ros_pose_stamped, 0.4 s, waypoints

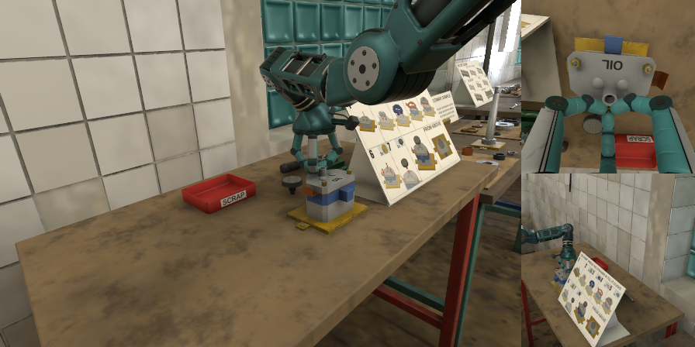R 573 -121 94, 0 0 -100, 32 95 0, 5, tips 0 -10 135, 11 6 134, -9 5 136. Base. Camera 70 353 346, 79 -51 -34, -56 -82 -8
pose: {position: {x: 0.5729, y: -0.1207, z: 0.0945}, orientation: {x: -0.163, y: -0.987, z: 0.001, w: 0.002}}
gripper: {position: 0.0055}
thumb: {thumb_x: 0.0000, thumb_y: -0.0105, thumb_z: 0.1352}
index: {index_x: 0.0109, index_y: 0.0063, index_z: 0.1344}
middle: {middle_x: -0.0087, middle_y: 0.0050, middle_z: 0.1356}
base: {forward: 0.0000, left: 0.0000, turn_left: 0.000}

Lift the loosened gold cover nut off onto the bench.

pose: {position: {x: 0.5762, y: -0.1000, z: 0.1126}, orientation: {x: -0.112, y: -0.994, z: 0.000, w: 0.000}}
gripper: {position: 0.0000}
thumb: {thumb_x: 0.0000, thumb_y: -0.0054, thumb_z: 0.1312}
index: {index_x: 0.0084, index_y: 0.0048, index_z: 0.1335}
middle: {middle_x: -0.0021, middle_y: -0.0010, middle_z: 0.1291}
base: {forward: 0.0001, left: 0.0000, turn_left: 0.000}
